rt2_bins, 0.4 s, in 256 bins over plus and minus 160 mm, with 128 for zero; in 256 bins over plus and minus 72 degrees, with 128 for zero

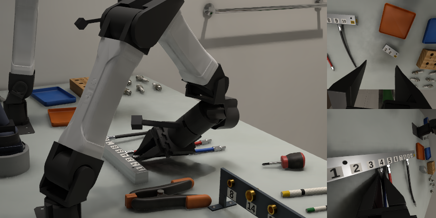R 276 -70 818, -40 61 -69, -9 72 69, 10. L 311 242 955, 0 2 -100, 4 100 2, 75. Camera -97 -1124 1278, 36 88 -30, 93 -37 2

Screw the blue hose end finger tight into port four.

0 128 128 128 113 128 127 255 128 128 128 128 128 128 0
